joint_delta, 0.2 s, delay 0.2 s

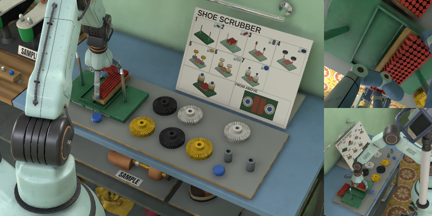R joints -34 39 99 5 30 108, 417 330 92, 2 15 -99, 20 -97 -14, 106, tips 0 25 95, 68 38 146, -69 39 145. Torso joints 280. Base. Camera -464 -836 1274, 52 52 -68, 68 -73 -4

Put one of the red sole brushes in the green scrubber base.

R504510496520496479485t500500500i492498502m509498502 B500500500
